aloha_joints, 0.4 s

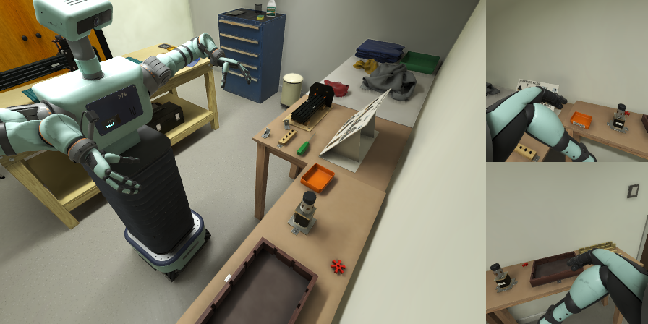R joints -63 127 82 141 65 -67 172, 428 -164 1155, 45 65 -62, 81 -59 -3, 81, tips 13 -10 103, 18 89 104, 3 90 105. L joints -32 87 62 142 85 -69 124, 385 330 1196, 55 -51 -66, -76 -63 -14, 81, tips 13 10 103, 18 -89 104, 3 -89 105. Torso joints 269. Base. Camera 886 -330 1577, -42 58 -69, 82 57 -1
[-0.565, 1.517, 1.090, 2.485, 1.485, -1.203, 2.173, 1.00, 0.013, 0.010, 0.103, 0.018, -0.089, 0.104, 0.003, -0.089, 0.105, -1.099, 2.214, 1.424, 2.457, 1.142, -1.175, 3.007, 1.00, 0.013, -0.010, 0.103, 0.018, 0.089, 0.104, 0.003, 0.090, 0.105, 0.269, 0.000, 0.000, 0.000]

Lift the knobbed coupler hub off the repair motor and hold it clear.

[-0.565, 1.517, 1.093, 2.486, 1.487, -1.205, 2.174, 1.00, 0.013, 0.010, 0.103, 0.018, -0.089, 0.104, 0.003, -0.089, 0.105, -1.099, 2.211, 1.424, 2.459, 1.142, -1.174, 3.006, 1.00, 0.013, -0.010, 0.103, 0.018, 0.089, 0.104, 0.003, 0.090, 0.105, 0.269, 0.117, 0.037, -0.023]
